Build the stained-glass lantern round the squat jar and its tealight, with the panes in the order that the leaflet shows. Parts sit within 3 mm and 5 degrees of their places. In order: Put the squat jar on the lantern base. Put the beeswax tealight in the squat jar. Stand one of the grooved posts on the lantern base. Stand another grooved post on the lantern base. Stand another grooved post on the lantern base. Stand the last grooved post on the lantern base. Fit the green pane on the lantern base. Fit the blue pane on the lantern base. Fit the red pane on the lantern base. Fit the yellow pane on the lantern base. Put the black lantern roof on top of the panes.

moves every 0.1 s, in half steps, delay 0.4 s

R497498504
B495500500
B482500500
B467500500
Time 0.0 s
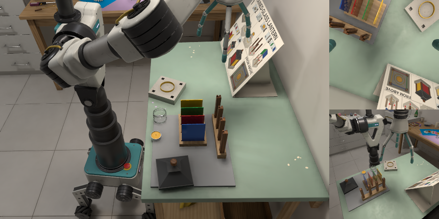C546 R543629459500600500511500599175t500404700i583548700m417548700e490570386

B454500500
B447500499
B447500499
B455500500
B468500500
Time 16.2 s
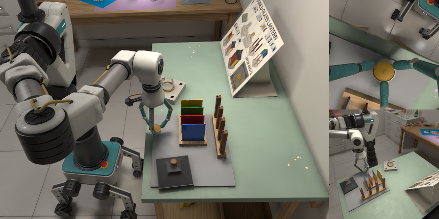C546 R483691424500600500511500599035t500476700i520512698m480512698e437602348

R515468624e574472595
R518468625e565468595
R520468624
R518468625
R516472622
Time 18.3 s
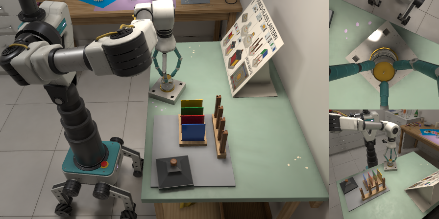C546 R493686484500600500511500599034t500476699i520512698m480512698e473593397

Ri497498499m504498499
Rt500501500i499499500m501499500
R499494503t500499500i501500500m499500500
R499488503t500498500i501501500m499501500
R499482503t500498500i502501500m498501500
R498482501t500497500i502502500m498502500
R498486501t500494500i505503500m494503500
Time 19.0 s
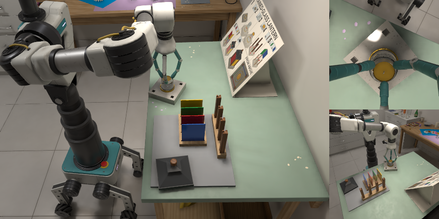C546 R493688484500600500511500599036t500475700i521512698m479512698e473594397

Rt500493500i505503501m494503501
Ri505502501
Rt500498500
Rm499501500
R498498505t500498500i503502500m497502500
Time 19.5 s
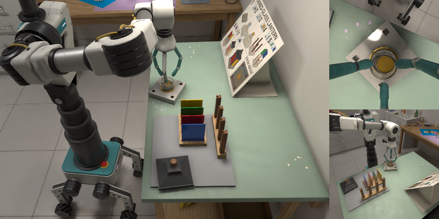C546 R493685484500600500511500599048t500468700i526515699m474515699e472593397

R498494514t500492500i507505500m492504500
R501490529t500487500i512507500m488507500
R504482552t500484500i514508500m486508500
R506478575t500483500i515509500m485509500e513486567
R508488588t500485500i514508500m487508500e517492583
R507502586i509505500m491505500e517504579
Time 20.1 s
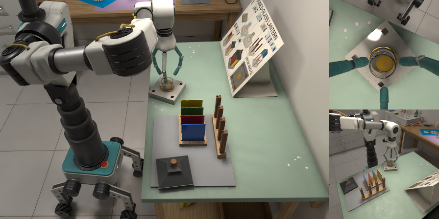C546 R493684486500600500511500599068t500459700i535520699m465520699e473592399

R504518561
R502526530
R500520509
hold
hold
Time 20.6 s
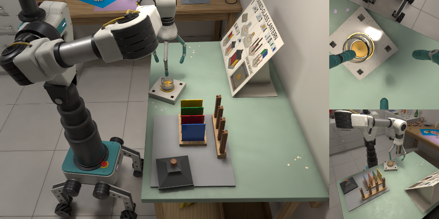C546 R495683502499600500511500599109t500439700i553530699m447530699e476592415

hold
R497506504
R497514504
R497522504
R498524501
R498524501
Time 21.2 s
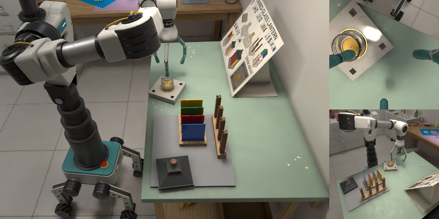C546 R495686503500600500511500599109t500439700i553530699m447530699e477594415

R498522501
R497514499
R498506496
R497500495
R497498495
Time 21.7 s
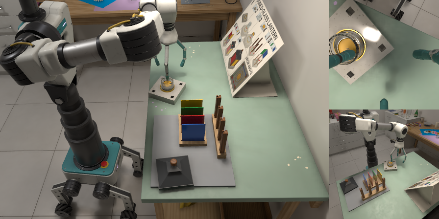C546 R495691503500600500511500599109t500438700i553530699m447530699e478597416

R497498495
R499498494
hold
hold
hold
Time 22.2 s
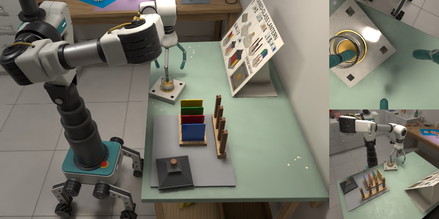C546 R495692502500600500511500599109t500438700i553530699m447530699e478597414

hold
R497498508
R497496513
R498488514
R500478513
R500460509
R498450505e493472504
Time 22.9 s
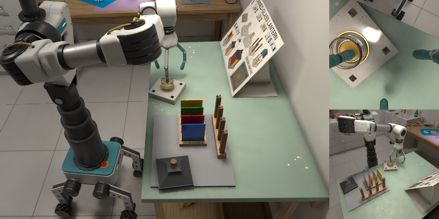C546 R495692502500600500511500599109t500438700i553530699m447530699e478597415

R497454504
R496466502
R498480501
hold
hold
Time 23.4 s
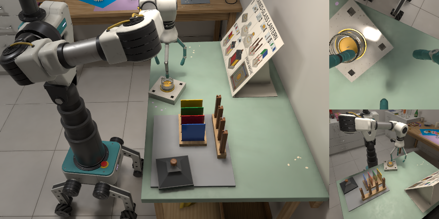C546 R495686503500600500511500599109t500438700i553530699m447530699e477593415

hold
R505494493499502498500t500502500i497499500m503499500
R514490479500506500500t500508500i493496500m507496500
R533482454500514500500t500511500i490494500m511494500
R548474431500522500500t500512500i490494500m510494500
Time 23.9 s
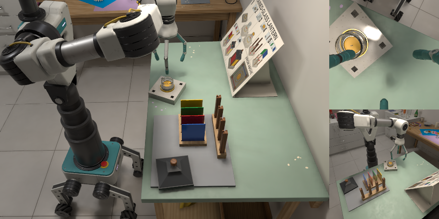C546 R495682503500600500511500599109t500438700i553530699m447530699e477592415

R562466413500526500500t500512500i490494500m510494500
R568462403498530501500t500512500i490494500m510494500e479486435
R571462400498530501500t500512500i490494500m510494500e477488436
R573462399497532499500t500512500i490494500m510494500e475486441
R573460399499532498500t500512500i490494500m510494500
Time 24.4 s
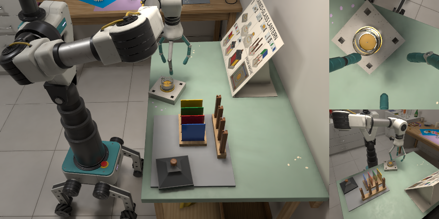C546 R503678492500600501523499597081t500453700i541523699m460523699e474591406

R573458399499532498500t500513500i489494500m510494500
R573460399500532500500t500506500i491495500m509495500
R573462396498532501500t500505500i496498500m504498500
R573462396497530499500t500504499i497498499m503498499e486498471
R571464400497530499500t500512497i489494496m511494496e487496478
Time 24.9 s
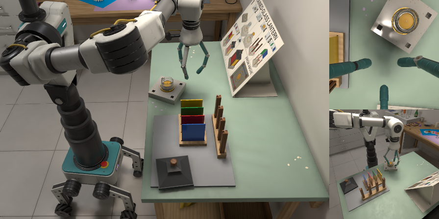C546 R521669467500600501547500588039t500475700i523513700m477513700e469588392

R565478407499528498500t500501500i499499500m501499500e491500482
R556498420499526498500t500497501
R539518447
R519526475497508499500
R504520496
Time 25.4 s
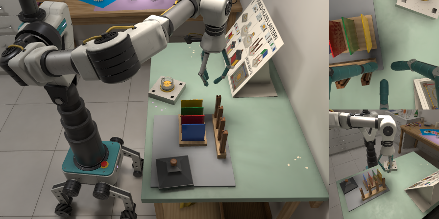C546 R537663444500600501566500575022t500482699i515509698m485509698e466588386

hold
R497500504
hold
hold
R499504503
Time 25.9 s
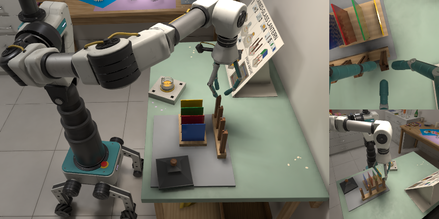C546 R541667439500600500570500571030t500479700i519510699m481510699e466591385

R499514503
R496528502
R496536502500502500500
R496536502
R496528502
R499514503
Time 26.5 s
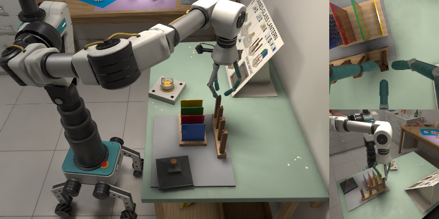C546 R541669439500600500570500571030t500479700i519510699m481510699e467592384

hold
hold
hold
Rt500505499i495498499m505498499
hold
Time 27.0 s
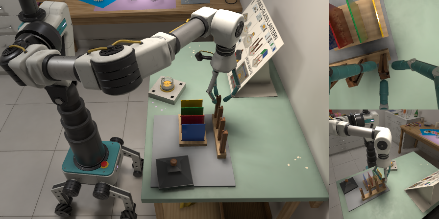C546 R541675439500600500571500570030t500479700i519510699m481510699e467595384

Ri495498499m505498499
Rt500504499i496497498m504497498
Ri496497498m504497498
Rt500503499i496497498m504497498
Rt500503500i496497499m504497499
hold
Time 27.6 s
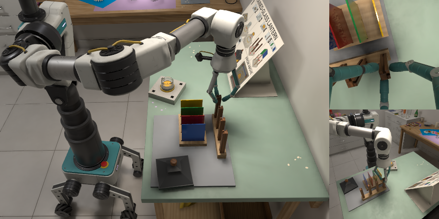C546 R541675439500600500571500570019t500484699i513508698m487508698e467595384

Rm504498499
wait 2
R496490502i496497498
R496478502
R497460504e496482504
R499448503e495476507
R499450503
R497462504
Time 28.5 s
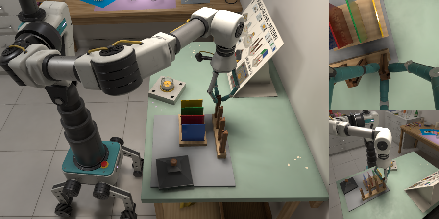C546 R541675439500600500571500570016t500484699i512507697m488507697e467594384

R496478502
hold
hold
hold
R495496507500494500500
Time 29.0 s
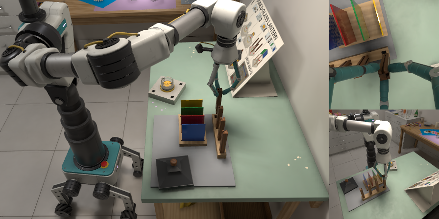C546 R541665439500600500571500570016t500484699i512507697m488507697e466590385

R490494512500488500500
R480492523500480500500
R471490532500470500500
R464486540499462498500
R461484544499458498500e494492496
R460484545501456497500e497492499
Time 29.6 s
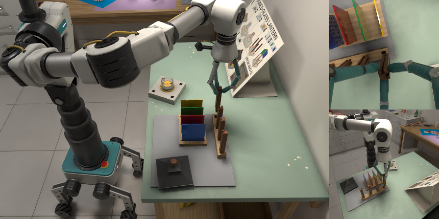C546 R540665440500600500568500573016t500484699i512507697m488507697e466590385

R458484546500454500500e499494503
R458486546500454500500e500494504
R459484547500454500500
R459484547500454500500
R459484547500454500500
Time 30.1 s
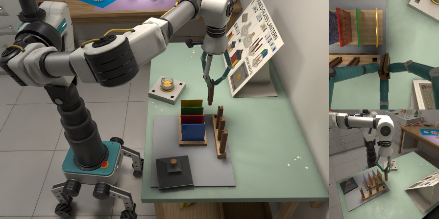C546 R532662448502600500543499590016t500484699i512507697m488507697e465588384

R458486546499454498500
R459486547499454498500
R458486546499454498500
R459484547500454500500e504496512
R459486547500454500500e504490516
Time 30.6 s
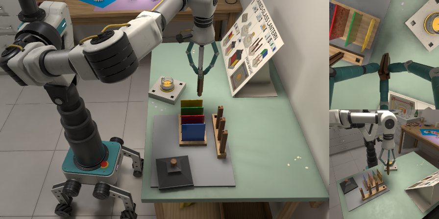C546 R523659459502600500505500600016t500484699i512507697m488507697e466587386

R459484547499454498500e504490518
R458484546499454498500
R458484546499456498500
R458486546497456499500
R459486547497454499500
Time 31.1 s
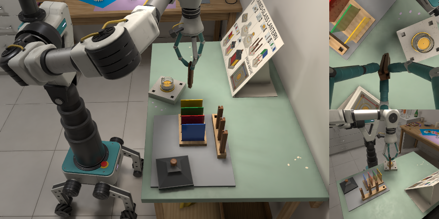C546 R515657468503600501473500596016t500484699i512507697m488507697e466585389

R459486547497454499500
R459486547499454498500
R460486545499454498500
R458486546499454498500e506494526
R460488545497454499500
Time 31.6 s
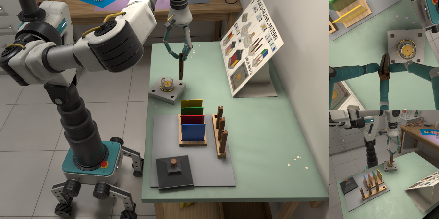C546 R506654478504600500441502581016t500484699i512507697m488507697e468584394

R463490543497456499500
R464498540498454501500
R469502536500454500500
R470508533500454500500
R474512529499454498500e509512513
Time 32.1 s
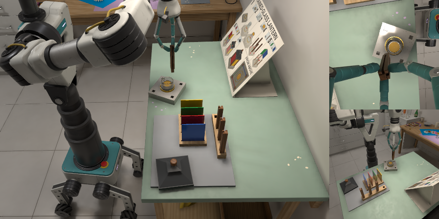C546 R498651488505600500417504555016t500484699i512507697m488507697e470583400

R477518525499456498500
R479524524499454498500
R481530521500454500500
R487534518500454500500
R488538513499456498500
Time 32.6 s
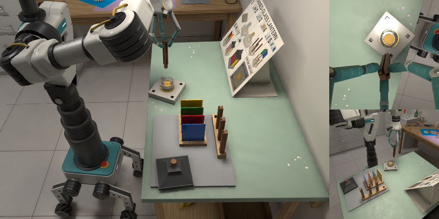C546 R491653495505600501403505523016t500484699i512507697m488507697e472586404

R489542510499456498500
R492542506499462498500
R496540504500468500500e508528498
R497538504500480500500
R499532503
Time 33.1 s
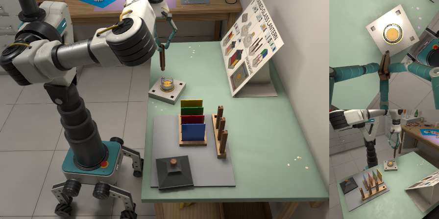C546 R488660499505600503401506488016t500484699i512507697m488507697e475593406

R496522502
hold
hold
hold
R499502503
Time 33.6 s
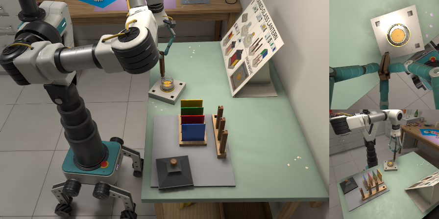C546 R488669499505600504405506470016t500484699i512507697m488507697e476598405

R499506503
R499510503
R499512503
R497518504
R497522504
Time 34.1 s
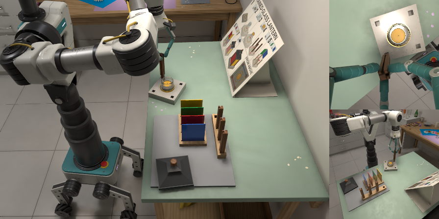C546 R488670499505600504405506470016t500484699i512507697m488507697e477598405

R497522504
R499520503
R498512501
R498506501
hold
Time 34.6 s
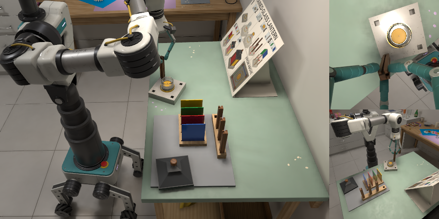C546 R488674499505600504405506470016t500484699i512507697m488507697e477601405

hold
Rt500502499i498499499m502499499
R499496503t500500501i500500501m500500501
R499486503t500499500i501500500m499501500
R500472500t500498500i501501500m498501500
R505448493t500497499i502501499
R514430479500502500500t500497500i502501500m498501500e486462480
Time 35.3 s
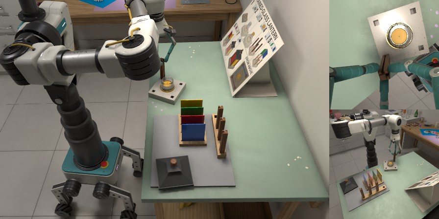C546 R488676499505600504405506470017t500484699i512507697m488507697e477602405

R536436451498506501500t500497500i503502501m497502501
R554458424498510501500t500498500i503502501m496502501
R569478405499512503500t500498500i503502501m497502501
R574488398499512503500i502502501m498501501
R573490396499512503500i502501501m498501501
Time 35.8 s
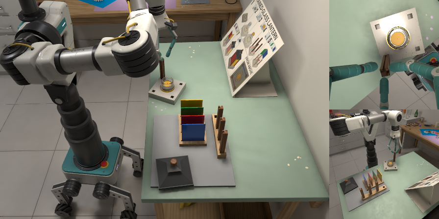C546 R491666495505600504404506471023t500480699i515508697m485509698e475596402

R573492399496512502500e475508441
R573490399496514502500e477506449
R573490401496512502500e478504455
R574490398498512501500e478512455
R574490398498512501500e484508463
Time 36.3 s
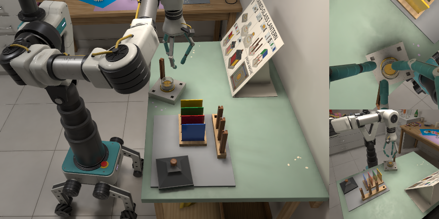C546 R507663473503600503402504480030t500478699i518511699m481511699e470599386

R572492397498514501500e484508468
R573492399496514502500
R573490399496512502500
R572494402498512501500
R564508412497510499500
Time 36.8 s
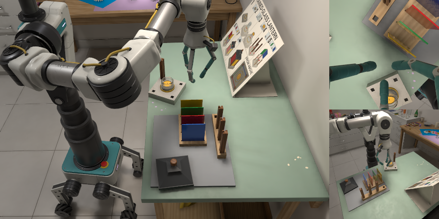C546 R523661449501600502401501490030t500478699i519511699m481511699e465600377

R553524427497510499500
R532534453
R516534479e500516496
R503520496e498504496
Re499502498
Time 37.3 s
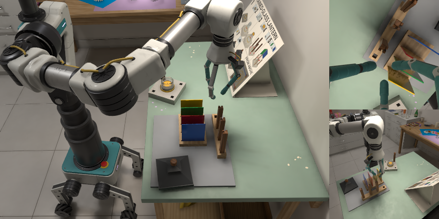C546 R539663427500600501400500500030t500478699i519511699m481511699e464603375

R497500504
hold
hold
R497504504
R496514502
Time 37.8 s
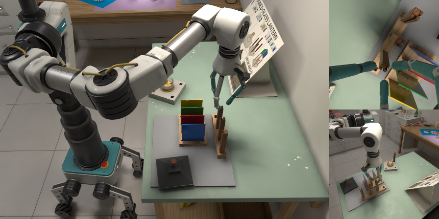C546 R541667425500600500400500500030t500478699i519511699m481511699e464604374

R498528501
R498536501
R499534503
R497526504
R497514504
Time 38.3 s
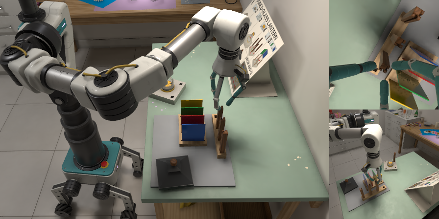C546 R541669425500600500400500500030t500478699i519511699m481511699e464606374

hold
hold
hold
Rt500502501i498499501m502499501
Rt500504500i495498499m505497499
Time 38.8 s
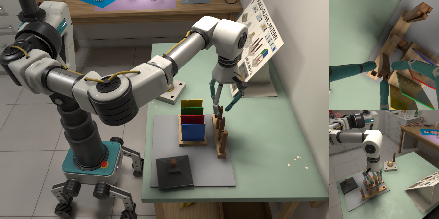C546 R541675425500600500400500500030t500478699i519511699m481511699e465609373

hold
Rt500505499i495497499m505497499
Rt500505499i496497499m504497499
Ri496497498m505497498
Rt500504499i495498498
Rt500505499m505499499
Ri496499499m504499499
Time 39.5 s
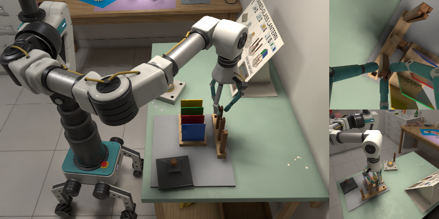C546 R541675425500600500400500500019t500484699i514508698m486508699e465609373

hold
Rt500502499i496498499m505498498
hold
hold
R498490501
